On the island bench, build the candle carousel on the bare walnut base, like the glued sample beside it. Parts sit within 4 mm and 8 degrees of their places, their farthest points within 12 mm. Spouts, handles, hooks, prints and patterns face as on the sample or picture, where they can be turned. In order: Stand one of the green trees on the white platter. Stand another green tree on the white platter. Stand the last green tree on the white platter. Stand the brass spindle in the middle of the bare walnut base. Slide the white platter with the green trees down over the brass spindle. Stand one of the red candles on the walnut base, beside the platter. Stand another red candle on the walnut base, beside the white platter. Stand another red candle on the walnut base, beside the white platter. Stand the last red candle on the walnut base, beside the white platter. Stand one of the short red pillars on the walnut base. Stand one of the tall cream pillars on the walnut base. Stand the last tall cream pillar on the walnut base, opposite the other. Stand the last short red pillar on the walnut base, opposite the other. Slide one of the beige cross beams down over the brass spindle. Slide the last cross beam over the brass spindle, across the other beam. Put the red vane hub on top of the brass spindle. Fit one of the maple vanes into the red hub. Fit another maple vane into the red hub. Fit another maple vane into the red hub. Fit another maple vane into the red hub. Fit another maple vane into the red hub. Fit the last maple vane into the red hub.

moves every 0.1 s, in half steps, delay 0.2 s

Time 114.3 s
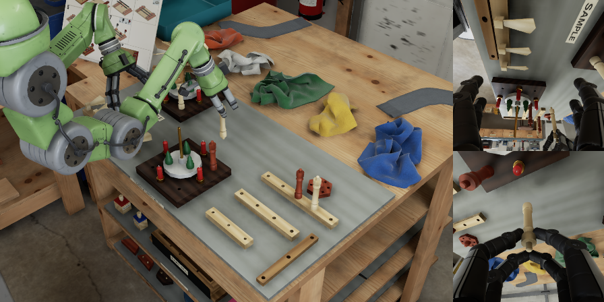C539 R494711553535593514462501592010t518488645i518513645m482506643r482496643e437676481 L430716574538587467566500575126t518574647i518426647m482426647r482574647e361679534

R416510492
R436514487499498502500
R452518485
R474518489
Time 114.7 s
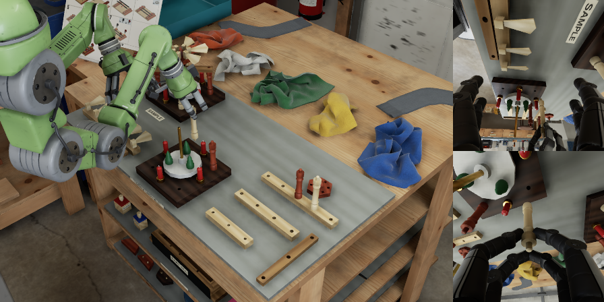C539 R475713553535593515461500592010t518488645i518513645m482506643r482496643e428680477 L430716574538587467566500575126t518574647i518426647m482426647r482574647e361679534

R491518496
hold
R501504498
hold
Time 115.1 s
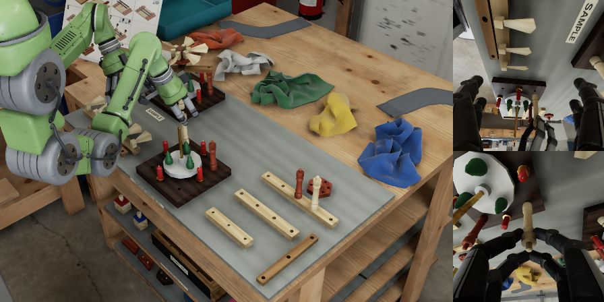C539 R470717552534593514460500592010t518488645i518513645m482506643r482496643e425683474 L430716574538587467566500575126t518574647i518426647m482426647r482574647e362679534

hold
hold
R501500494504500500500
R500502491506500501500
R500506491
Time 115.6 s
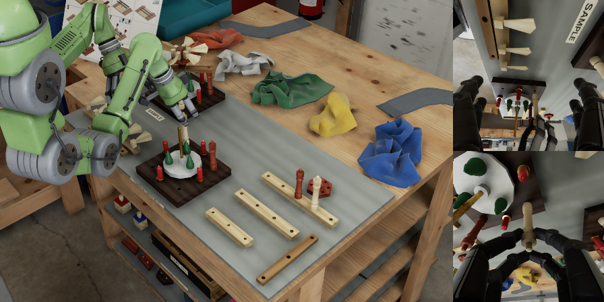C539 R470717552534593515460500592010t518488645i518513645m482506643r482496643e425683473 L430716574538587467566500575126t518574647i518426647m482426647r482574647e361679534

R500508496
R499510497
R500508500
R499510497
